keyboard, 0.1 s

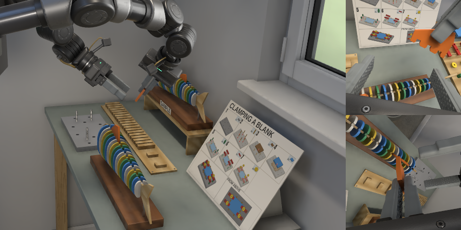R -52 467 1373, -46 81 36, -84 -53 13, 5. L -117 493 1417, 80 59 -9, -4 -9 -99, 84. Base. Camera 835, 2 37 93, 100 -7 0

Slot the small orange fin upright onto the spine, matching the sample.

R> a3 f15 q2 l3 x5 L> a3 w10 k2 q3 j1
